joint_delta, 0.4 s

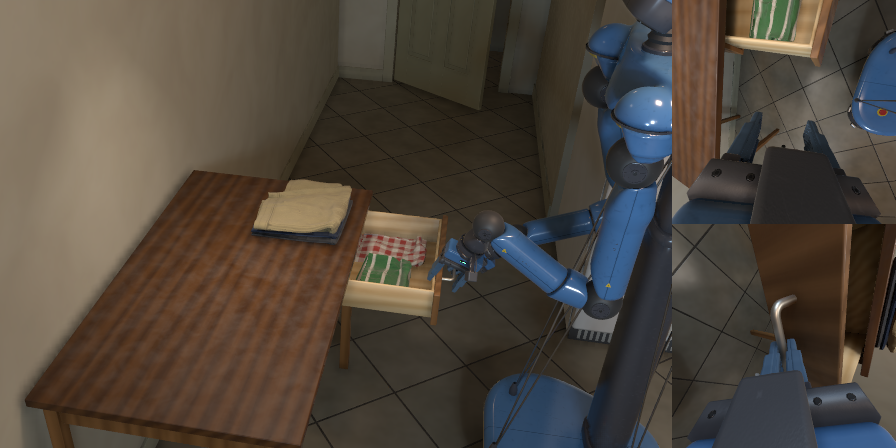R joints -4 -28 97 -10 -20 -78, 400 -206 713, 76 0 -64, 64 0 76, 11. L joints -9 -8 130 7 -99 -81, 437 134 915, 38 -18 -91, -92 0 -39, 60. Torso joints 676. Base. Camera 494 1669 2041, 12 -83 -54, -99 -16 3

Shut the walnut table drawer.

R508578449523476473497 L502503497501499499500 B500500500
